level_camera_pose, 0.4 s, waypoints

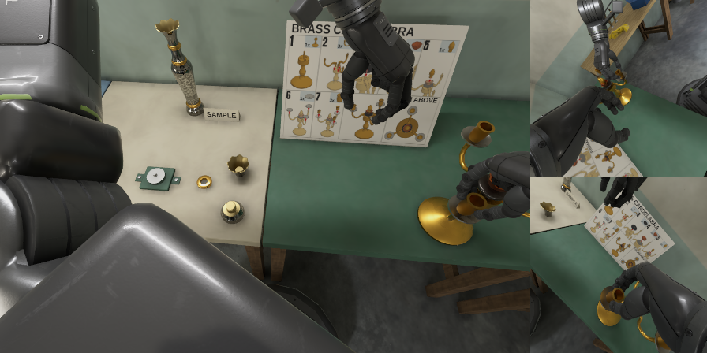R 332 392 185, 0 100 0, -17 0 99, 20, tips 15 30 125, 24 64 126, 6 64 125, -10 43 56, -22 42 51. L 159 316 326, 0 100 0, -84 0 54, 36, tips 15 -21 124, 24 -73 126, 6 -72 125, -10 -40 66, -22 -39 59. Base. Head 35 57. Camera 609, -2 85 52, 100 2 0
R583598296500600500483500599020t500500500i500500500m500500500r500500500l500500500 L540579331500600500416500554036t500500500i500500500m500500500r500500500l500500500 B500500500 E500500

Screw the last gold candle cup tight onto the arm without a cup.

R583598296499600500552500586005t503513496i499492498m500495498l501500500 L540579331500600500417500555036 B500499500
